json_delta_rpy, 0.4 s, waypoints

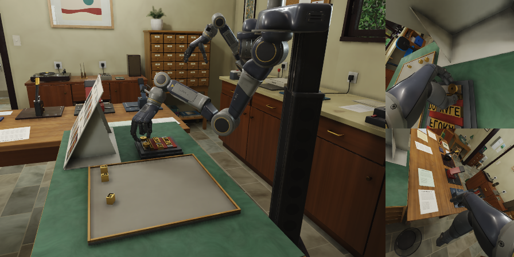R 340 -401 312, 0 0 -100, 97 -26 0, 96, tips 15 -12 123, 21 106 124, 4 106 125, -13 107 122, -28 104 102. L 535 104 49, -4 -5 -100, -65 -75 6, 35, tips 15 -22 124, 23 -72 126, 7 -72 125, -10 -41 66, -21 -39 60. Base. Camera 297 1156 446, 3 -95 -32, -100 -4 2

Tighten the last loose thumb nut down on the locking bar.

{"right": {"position": {"x": 0.2, "y": -0.4, "z": -0.2}, "thumb": {"thumb_x": -0.1, "thumb_y": 0.1, "thumb_z": 0.0}}, "left": {"position": {"x": 0.3, "y": -0.7, "z": -0.1}, "rotation": {"roll": 0.0, "pitch": 0.1, "yaw": -0.2}, "grip": 0.23, "thumb": {"thumb_x": 0.1, "thumb_y": -6.1, "thumb_z": 0.0}, "index": {"index_x": 0.0, "index_y": 9.5, "index_z": 0.0}, "middle": {"middle_x": 0.0, "middle_y": 7.8, "middle_z": 0.0}, "ring": {"ring_x": 0.0, "ring_y": -0.1, "ring_z": 0.1}, "little": {"little_x": 0.2, "little_y": 0.1, "little_z": 0.0}}, "base": {"forward": -0.1, "left": 0.1, "turn_left": 0.0}}
